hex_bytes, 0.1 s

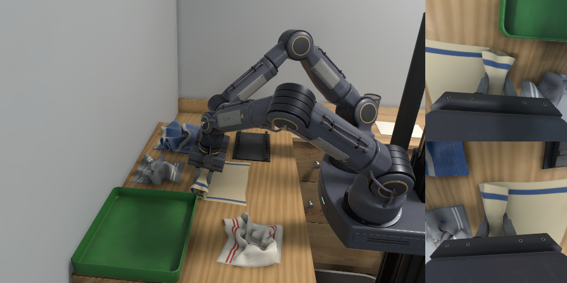R -5 687 1164, -18 98 2, 97 18 -13, 27. L -22 687 1042, -18 98 2, -97 -18 13, 27. Base. Camera 706, 1 46 89, 100 -2 0

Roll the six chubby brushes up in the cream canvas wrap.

80380C7F28C7800801C738047F87E97397FA7FDC5B800800800
